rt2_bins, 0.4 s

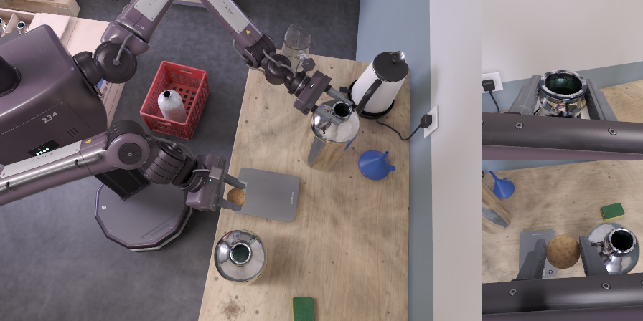R 519 291 1329, 48 47 -74, 70 -71 0, 41. L 475 664 1267, 92 37 -15, 37 -93 0, 54. Camera 691 187 2100, -29 20 -94, 57 82 0

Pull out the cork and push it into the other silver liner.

0 139 117 117 132 124 93 182 130 161 106 128 126 154 153
